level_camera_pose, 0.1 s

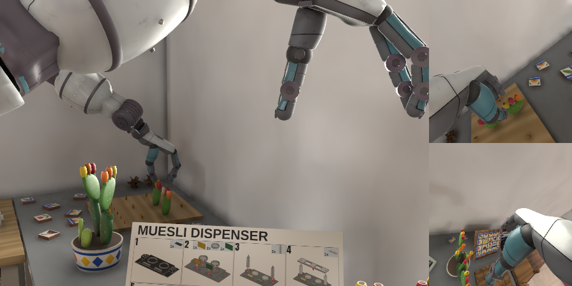R 153 68 550, 10 99 -3, 95 -10 -28, 119, tips 21 -14 152, 30 130 154, 6 130 155. L -179 468 1624, -3 100 5, -93 -1 -38, 34, tips 22 -31 154, 34 -85 155, 9 -85 155. Camera 629, 0 21 98, 100 -1 0
R538517388510599497595490472119t500500500i500500500m500500500 L455617656497600505407499462034t500500500i500500500m500500500

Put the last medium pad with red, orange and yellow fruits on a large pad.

L456619657497600505408499460034
